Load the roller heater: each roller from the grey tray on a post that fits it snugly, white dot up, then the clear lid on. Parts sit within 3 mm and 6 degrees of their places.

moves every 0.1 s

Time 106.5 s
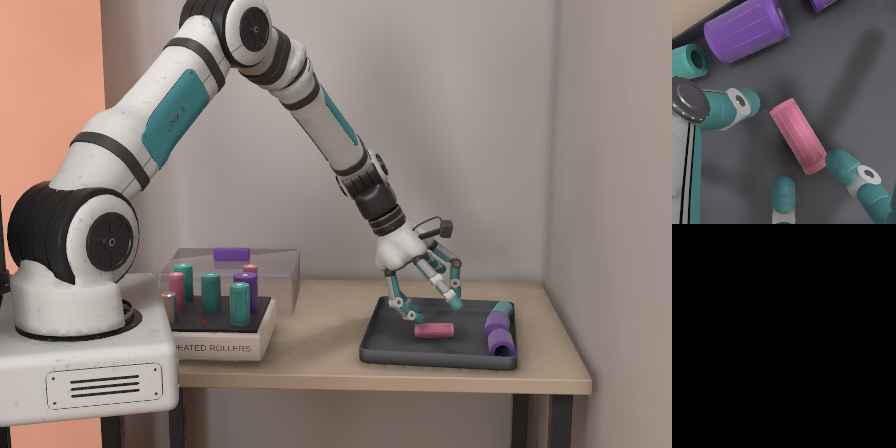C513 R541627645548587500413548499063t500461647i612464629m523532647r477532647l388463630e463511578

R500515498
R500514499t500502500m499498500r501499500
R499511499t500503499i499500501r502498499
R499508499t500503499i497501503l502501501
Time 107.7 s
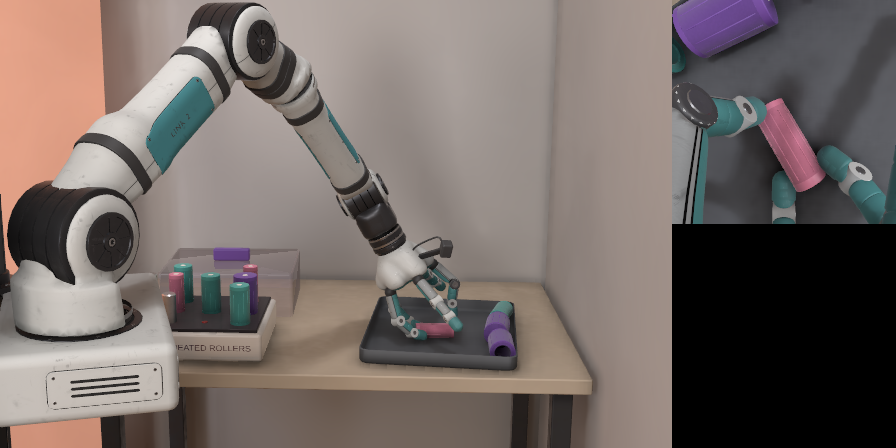C513 R541635645548587500413548499049t500468646i611464631m519526647r480526647l387464629e465515580

Rt500502499i499500501m499499499r501499499l505501504
Rt500502500m499499500l504501503
Ri499500500r501499500l502501501
Ri499500500l502501502
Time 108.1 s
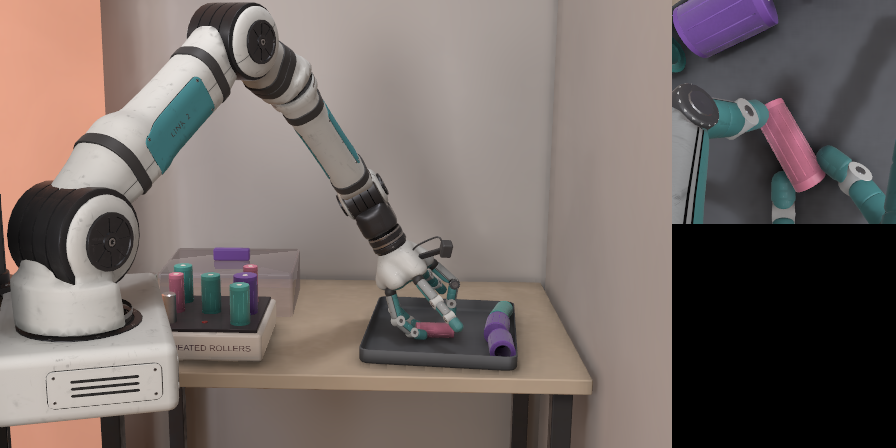C513 R541635645548587500413548499047t500470646i609465633m519526646r481526646l393465634e465515580

hold
Ri498501502
R499496498501501500500m499499500
R499491498
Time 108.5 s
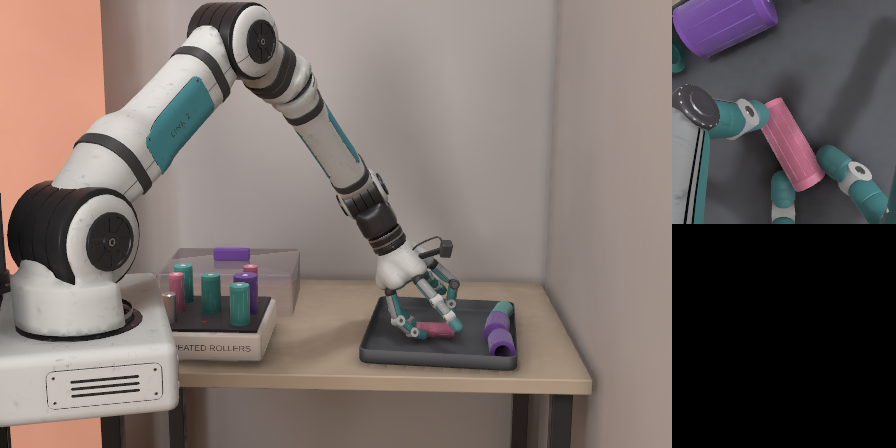C513 R541635644548588500412548500047t500470646i607465634m519525646r481526646l394466635e465515580

R500487498l500500499
R500485498t500498501i506498494m499500500r501500500l493498494
R499484498
R499485499500500501500t500499501r501500501
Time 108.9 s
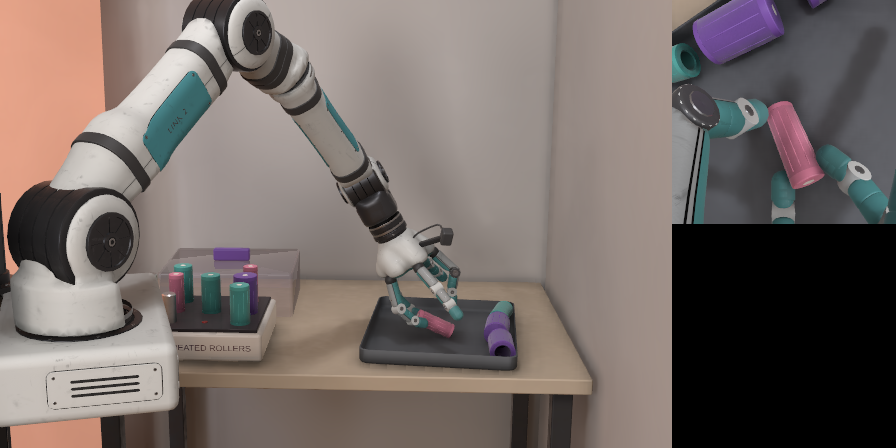C513 R541629644548587500413548500047t500469646i610465632m519525646r481526646l389464631e463512578

R501492499500500507500
R504498499500500515500r502500500
R505500499500500519500r502499500
R504501499500500519500
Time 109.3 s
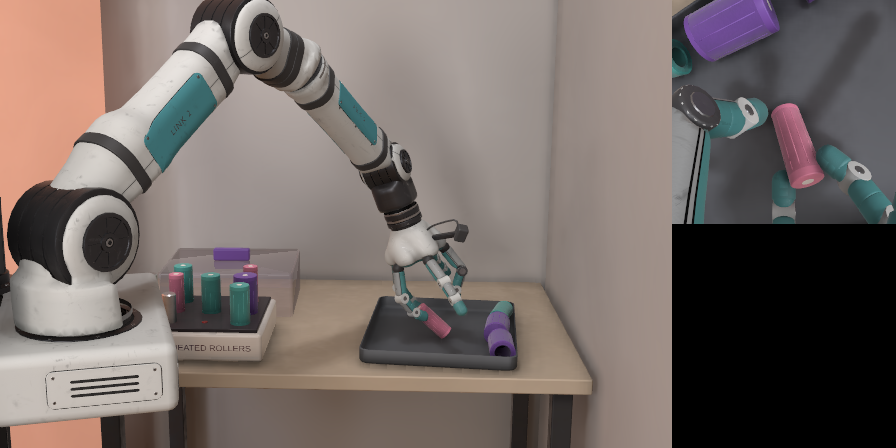C513 R542627644531595500405531501048t500469647i612464629m519525646r481526647l387464629e468514576

R503501499500500519500
R502501499500499519500m499501500r502499499
R502501499500499519500m498501500
R502500499500500516500
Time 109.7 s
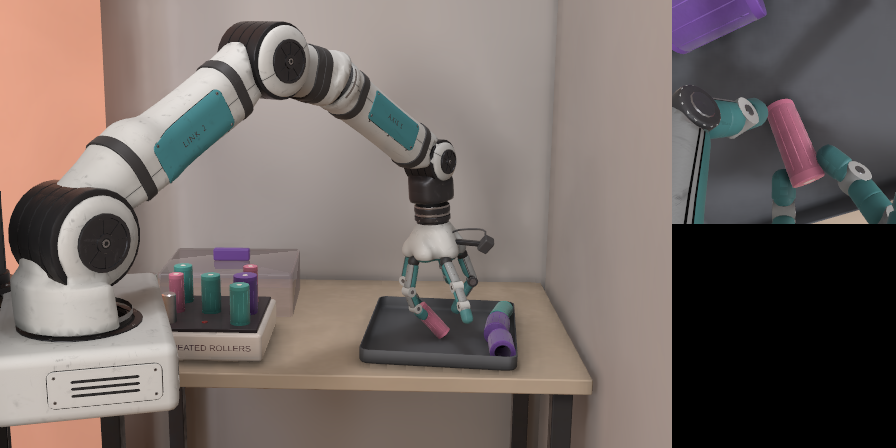C513 R543629644503600500400503500047t500469647i612464629m519526647r481525647l387464629e476523577

R505498499500500502500
R508495499500500486500m498500500
R507494499501500478500
R507494499501500477500m498499500
